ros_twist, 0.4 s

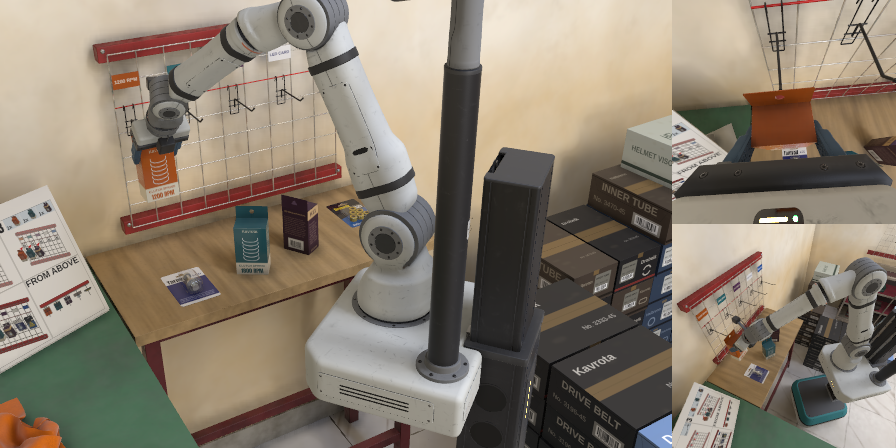R 654 -108 313, 51 -38 -77, -60 -80 0, 74. Camera -337 1201 1018, 35 -80 -48, -92 -39 -1

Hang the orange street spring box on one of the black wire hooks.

twist: {linear: {x: 0.037, y: -0.029, z: -0.020}, angular: {x: 0.00, y: 0.00, z: 0.00}}
gripper: {position: 0.065}
